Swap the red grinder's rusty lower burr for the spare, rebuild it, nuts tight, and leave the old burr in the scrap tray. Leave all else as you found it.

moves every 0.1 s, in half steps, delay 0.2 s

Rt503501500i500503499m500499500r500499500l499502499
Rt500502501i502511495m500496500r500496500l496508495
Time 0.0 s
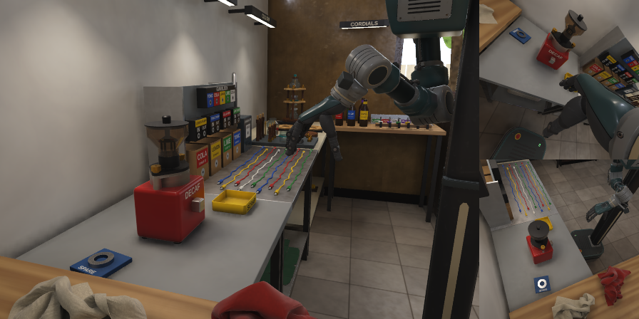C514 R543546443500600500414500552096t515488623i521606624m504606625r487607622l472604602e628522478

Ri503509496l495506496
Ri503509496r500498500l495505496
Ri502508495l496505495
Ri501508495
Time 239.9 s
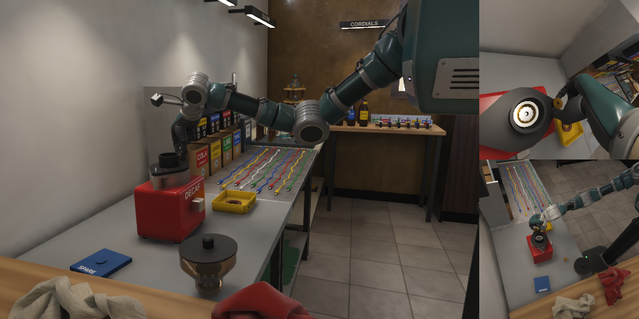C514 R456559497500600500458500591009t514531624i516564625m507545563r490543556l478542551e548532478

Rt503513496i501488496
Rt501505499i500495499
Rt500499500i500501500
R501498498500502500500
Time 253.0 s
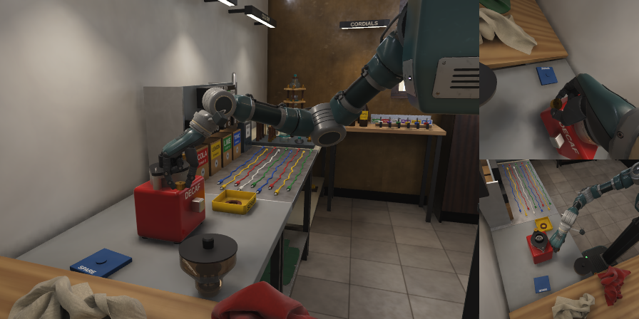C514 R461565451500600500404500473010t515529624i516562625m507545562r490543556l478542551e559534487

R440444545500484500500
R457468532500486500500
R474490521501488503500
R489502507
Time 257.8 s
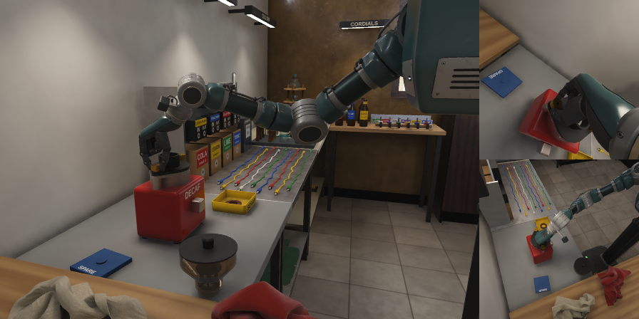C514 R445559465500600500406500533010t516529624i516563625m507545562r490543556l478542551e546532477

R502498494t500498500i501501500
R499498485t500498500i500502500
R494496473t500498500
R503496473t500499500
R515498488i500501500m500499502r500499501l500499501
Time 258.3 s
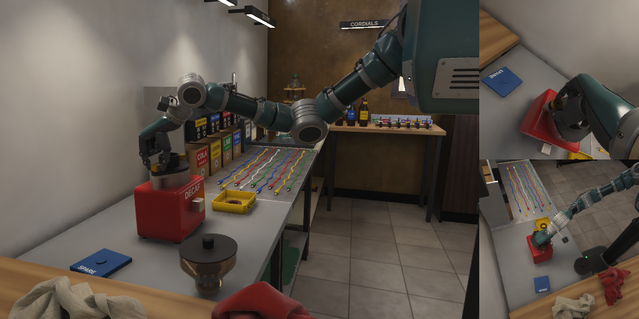C514 R445559464500600500406500534014t515526624i516566626m507545562r490543556l478542551e545532476

R525500521m500499506r500499502l500500503
R520496547r500498506l501498505
R500498549503502499500i499498499m500500506
R480500523i499495498m500499504r500499504
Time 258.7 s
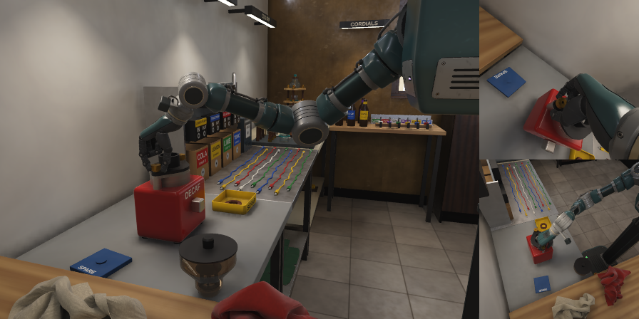C514 R447558463500600500406500533017t515526624i516572627m507544566r490542557l478541553e548533478

R469498479i499499499m500499503r500499503l500500502
R476498447m500500502r500499503l500500502
R502498450m500500502
R524498472t504504500m500500502r500500502
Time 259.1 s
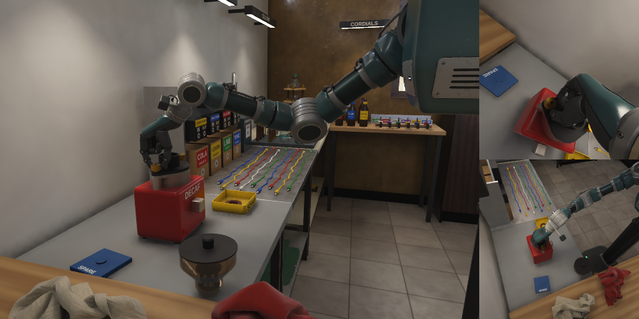C514 R444559468501600500406500534015t514525624i515567625m507543571r490541562l478540557e545531477

R534500518l501500501
R526500547m500500502
R503500547i500498500
R480500523i500495500l500499501
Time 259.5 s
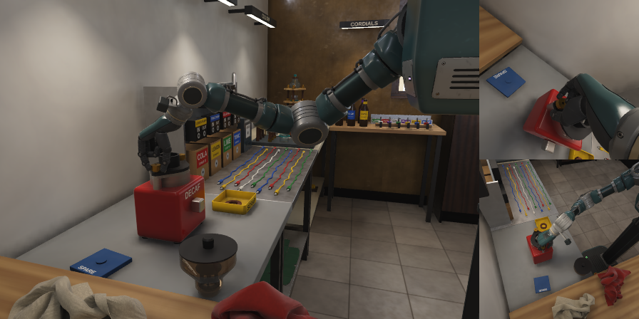C514 R447558463500600501406500533017t515526624i515572626m507543573r490540565l479540559e547533477

R469498479i500498500
R476498447i500499500
R502498450r500500501
R524498472
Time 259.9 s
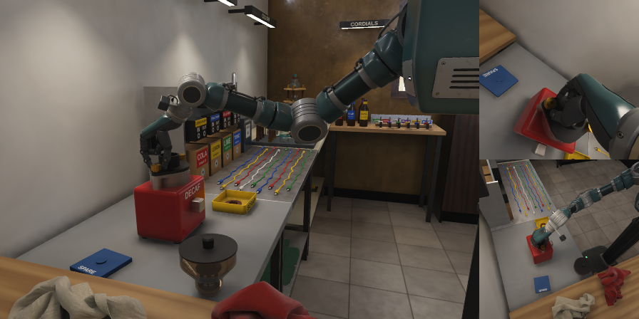C514 R443559466501600500406501534017t511523624i515568625m507543574r490540565l479539560e544531475

R534500518
R526498549
R503500547
R480500521i500495499
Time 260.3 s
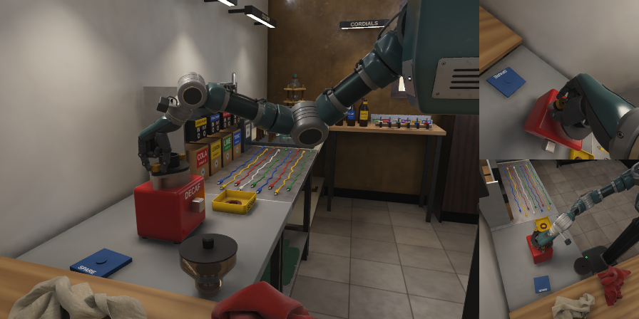C514 R446559462500600500406500533016t515525624i516570626m507543574r491540566l479539560e546533476

R467498478i500499500
R476498447
R502498450
R524498472
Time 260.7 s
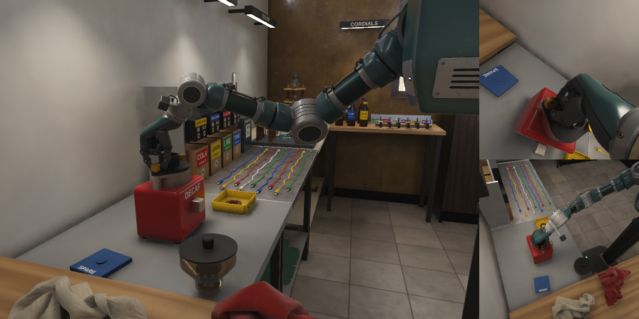C514 R443559466501600501406501534018t511523624i515568625m507543574r491540566l479539560e544531475

R534500518500500500500
R526498547
R503500547
R480500523i500495499
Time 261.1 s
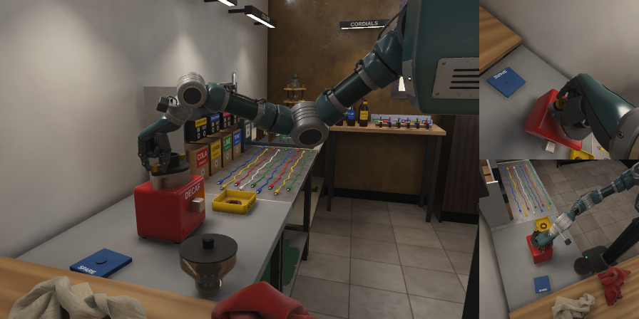C514 R447558463500600500406500533017t515526624i516572626m507543574r491540566l479539560e547533477

R469498479
R476498447
R502498450e492502487
R524498474
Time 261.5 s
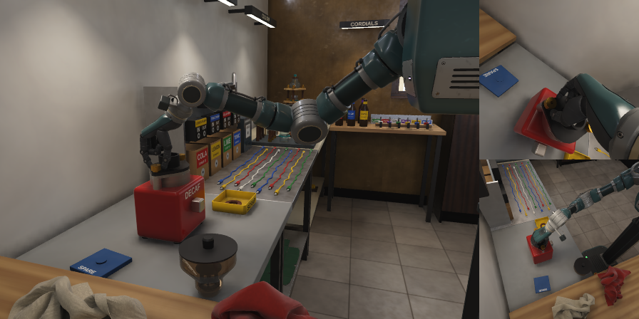C514 R443559466501600500406501534017t512523624i515568625m507543574r491540566l479539560e544531474

R534500518
R526500547
R503500547i499498500
R480500521i499495499
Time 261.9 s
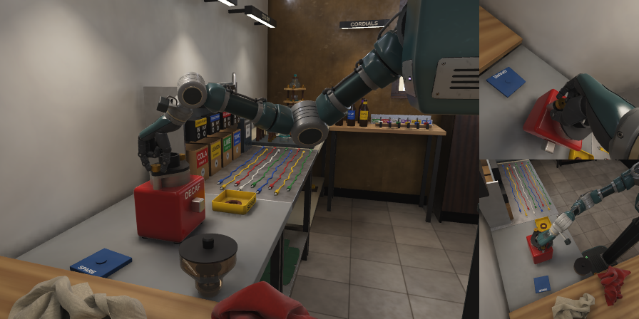C514 R446559462500600500406500533016t515525624i516570626m507543574r491540566l479539560e546533476

R470498477i500499500
R476498447
R501498452
R524498474
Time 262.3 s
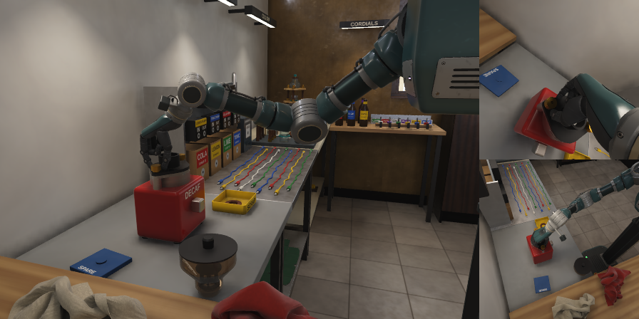C514 R444559467501600500406500534015t514525624i515567625m507543574r491540566l479539560e545531476

R534500518
R526498547
R501500547
R480500521i500495499
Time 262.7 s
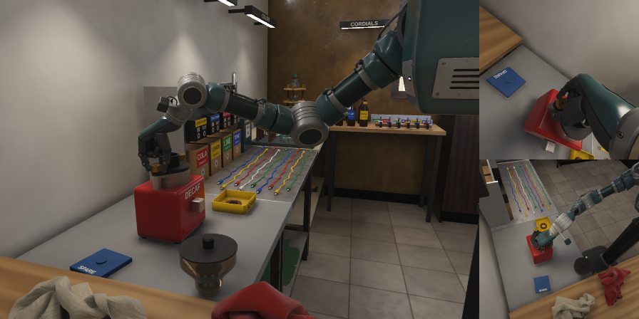C514 R447559464500600500406500533017t515526624i516572626m507543574r491540566l479539560e548533477

R470498477
R476498447
R501498452i499500500
R525498475
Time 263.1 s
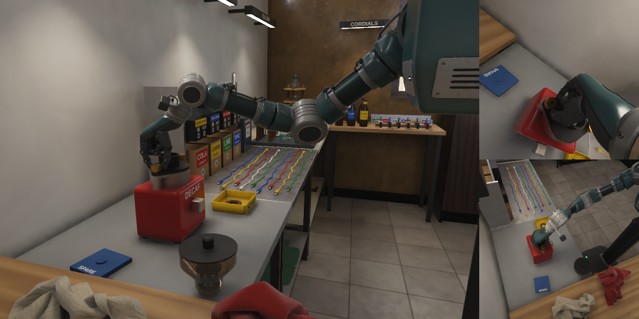C514 R444559467501600500406501534015t514525624i515568625m507543574r491540566l479539560e545531476

R534500518e527506526
R524498546
R503500547i500498499
R480500521i501495499
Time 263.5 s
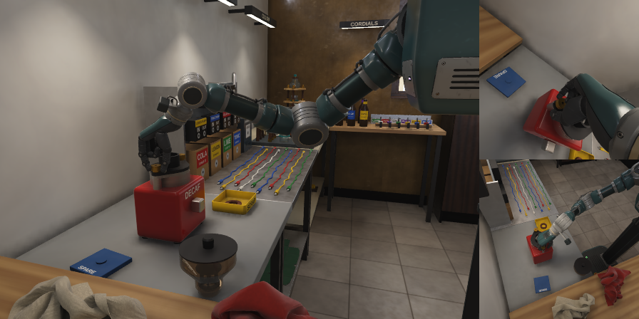C514 R447559464500600500406500533017t515526624i515572626m507543574r491540566l479539560e548533477

R469498479i500499500
R476498447
R502498450
R524498474
